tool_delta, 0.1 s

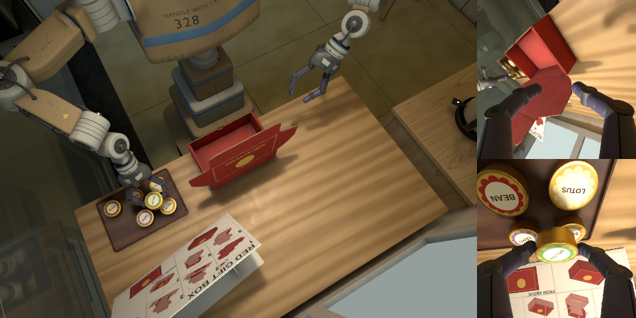R -273 935 214, 26 88 -40, 92 -9 39, 50, tips 0 -33 146, 0 33 146. L 177 805 502, -52 74 -43, 85 51 -14, 39, tips 0 28 146, 0 -27 146. Base. Camera 1808, -1 94 35, 100 1 0

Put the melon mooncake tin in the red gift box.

R512564481492503486485t500512497i500483496 L500500500500500500499t500500500i500500500 B500500500
